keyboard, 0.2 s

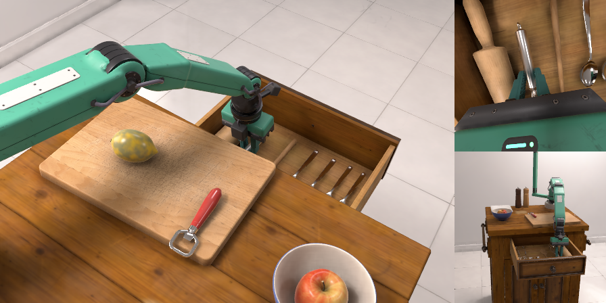R 119 861 861, 16 98 15, 83 -5 -56, 20. Camera 1607, 5 72 70, 100 -8 0

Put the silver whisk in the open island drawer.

> a1 f5 x20
